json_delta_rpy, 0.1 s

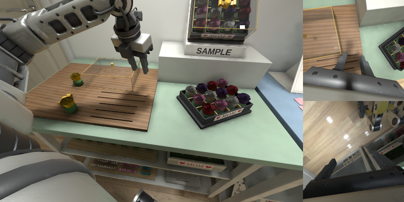R 221 -360 93, 0 0 -100, 0 100 0, 110. L 431 295 131, 30 1 -95, 4 -100 0, 38. Base. Head 32 42. Camera 110 44 343, 62 39 -68, 53 -85 0

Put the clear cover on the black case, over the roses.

{"left": {"position": {"x": 3.1, "y": 23.9, "z": 0.9}, "rotation": {"roll": 0.0, "pitch": 1.2, "yaw": -0.2}}}
